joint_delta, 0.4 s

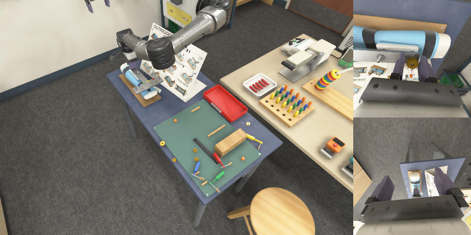R joints 132 74 -122 127 -76 91 -41, 380 -360 341, 0 0 -100, -100 -1 0, 94. L joints 87 11 -105 107 82 -75 88, 403 -43 141, -1 -2 -100, -16 -99 2, 32. Torso joints 358. Base. Camera 817 871 927, -38 -46 -80, -77 64 -1

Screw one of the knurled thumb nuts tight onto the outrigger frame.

R501500501499502502500500 L485503519499491479999499 T499 B500500500
